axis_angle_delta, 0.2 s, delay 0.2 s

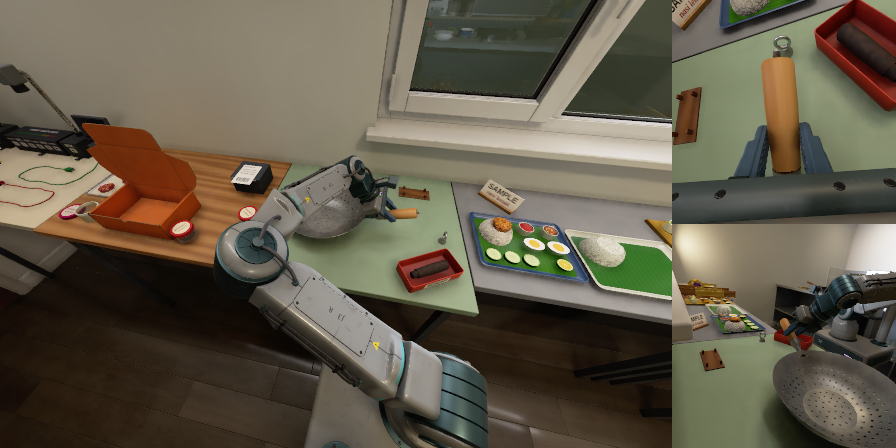R 525 94 113, 18 -64 -75, -97 1 -24, 30. Base. Camera 0 166 635, 64 14 -75, 21 -98 0

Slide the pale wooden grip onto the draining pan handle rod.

position: 0.0 0.0 -0.1; gripper: 4.7
base: 0.0 0.0 0.0
